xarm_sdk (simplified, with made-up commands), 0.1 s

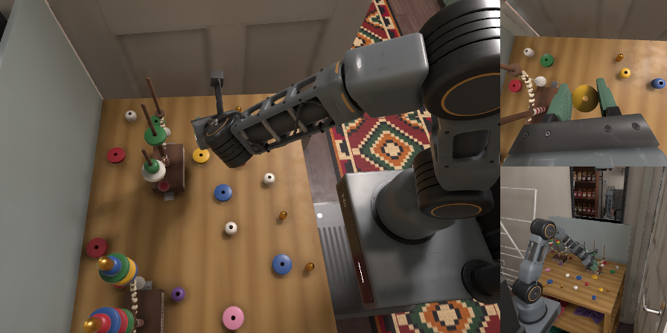R 494 -212 126, 19 -68 -71, -97 -26 0, 42. Base. Camera 478 187 716, -9 -43 -90, -99 9 6
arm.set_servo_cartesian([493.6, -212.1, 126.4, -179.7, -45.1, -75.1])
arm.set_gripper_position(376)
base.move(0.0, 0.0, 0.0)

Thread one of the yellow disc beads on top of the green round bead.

arm.set_servo_cartesian([506.8, -176.9, 166.4, -179.7, -45.1, -69.6])
arm.set_gripper_position(286)
